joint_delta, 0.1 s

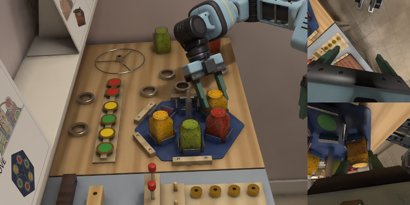R joints -33 67 65 120 114 -83 -68, 313 -432 60, 12 57 -81, -98 22 0, 56. L joints 143 7 -85 88 -66 98 -96, 431 -32 252, 0 0 -100, 0 100 0, 110. Torso joints 389. Base. Camera 1119 285 805, -52 -64 -57, -74 66 -6

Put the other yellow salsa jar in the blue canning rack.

R500499498499499500497514 L500500500499500500500500 B500500500
